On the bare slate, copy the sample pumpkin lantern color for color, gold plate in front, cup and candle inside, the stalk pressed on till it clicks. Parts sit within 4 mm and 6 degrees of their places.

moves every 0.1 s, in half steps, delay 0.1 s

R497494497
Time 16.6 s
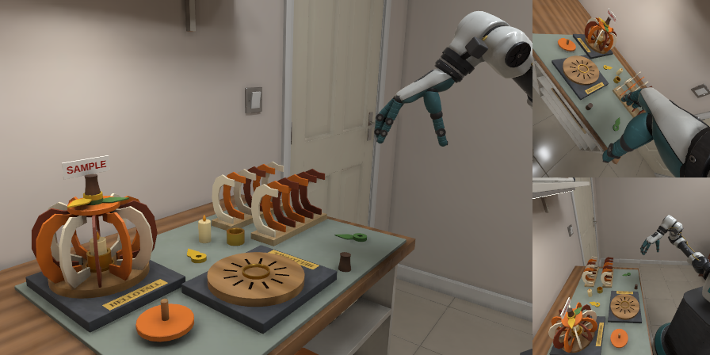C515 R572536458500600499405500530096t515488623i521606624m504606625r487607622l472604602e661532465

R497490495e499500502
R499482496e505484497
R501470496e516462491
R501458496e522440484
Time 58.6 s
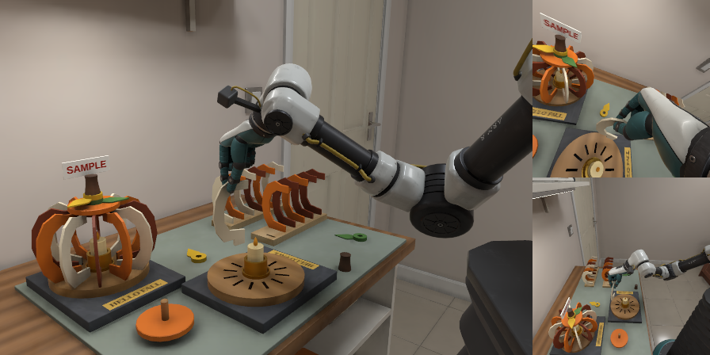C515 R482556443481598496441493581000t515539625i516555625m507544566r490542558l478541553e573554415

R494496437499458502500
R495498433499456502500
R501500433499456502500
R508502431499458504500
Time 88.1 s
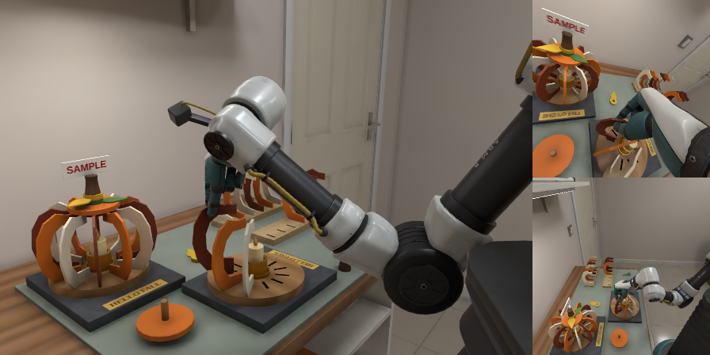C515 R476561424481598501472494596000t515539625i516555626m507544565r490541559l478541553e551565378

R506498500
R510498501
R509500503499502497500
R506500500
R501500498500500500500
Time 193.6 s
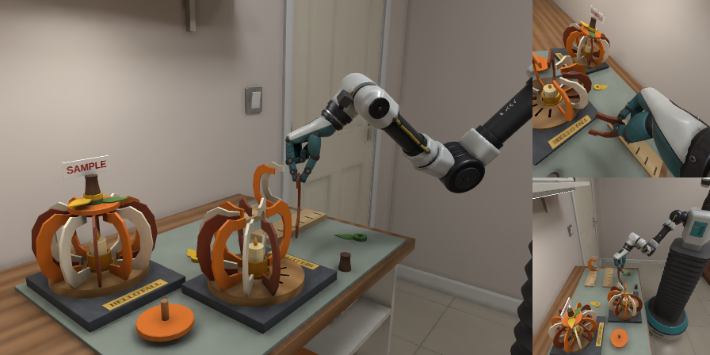C515 R519560476489598484405494529000t515537624i516553626m506544565r490542558l478541553e613558493

R532494443501544498500
R529494444501544498500
R525492443501542498500
R515490444501542496500
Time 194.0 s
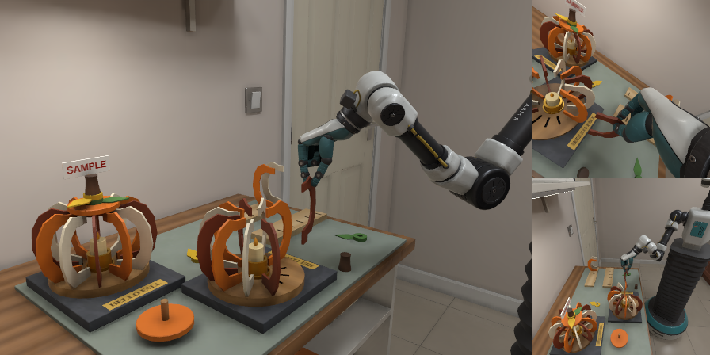C515 R524559465485598488417495556000t515537624i516553626m506544565r490542558l478541553e615561470

R506488443501542496500
R494488441501544498500
R484490440500544500500
R477496442502542501500
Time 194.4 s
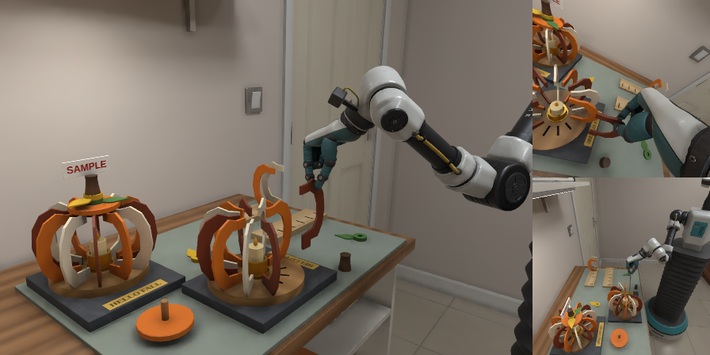C515 R524558454484598492436496577000t515537624i516553626m506544565r490542558l478541553e614556452

R476500446502540501500
R479506451502538501500
R481508456501534503500
R487510464499528502500
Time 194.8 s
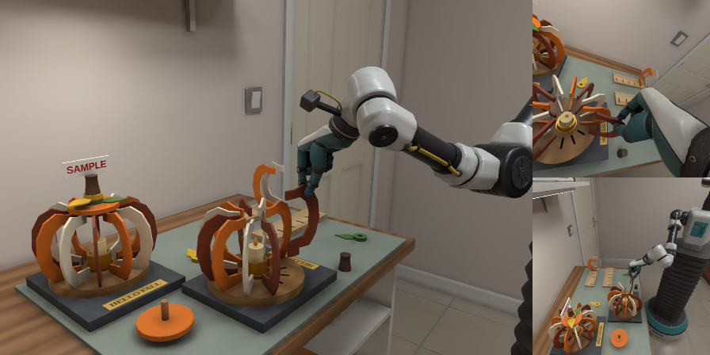C515 R519559444483598498459495591000t515537624i516553626m506544565r490542558l478541553e609547442

R490508473499522502500
R495506484499514502500
R497502489502508501500
R500500494
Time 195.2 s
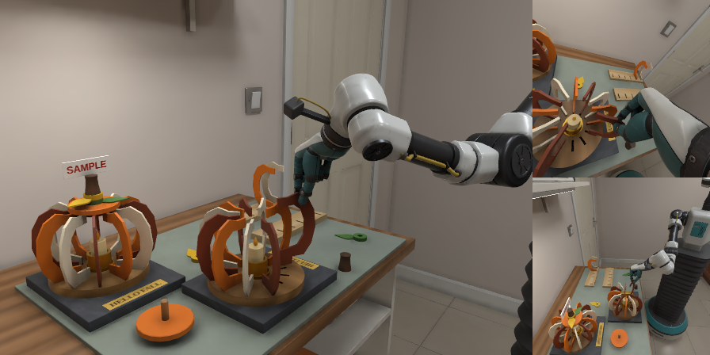C515 R517561440481598500472494596000t515537624i516553626m506544565r490542558l478541553e606541438

R501496496
hold
hold
R499498497499502502500
R494498498502504501500
